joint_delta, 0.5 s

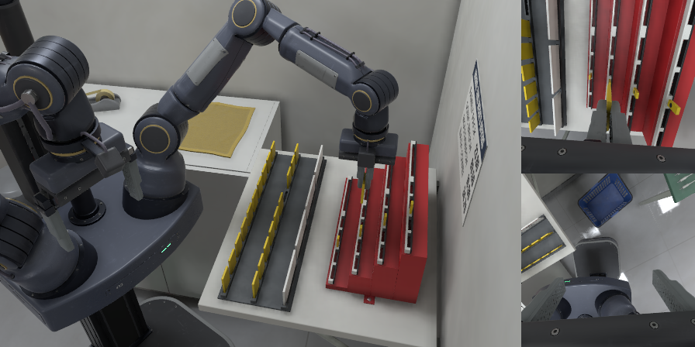R joints -19 11 16 70 -21 110 30, 378 -147 476, 0 0 -100, 0 -100 0, 110. L joints 34 32 37 75 -39 80 -59, 514 364 234, 0 0 -100, 91 42 0, 4. Torso joints 584. Base. Camera 886 -371 978, -50 56 -66, 77 63 -6

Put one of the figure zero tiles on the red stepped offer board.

R500499500500500501501500 L315699456130440648463496 B500500500
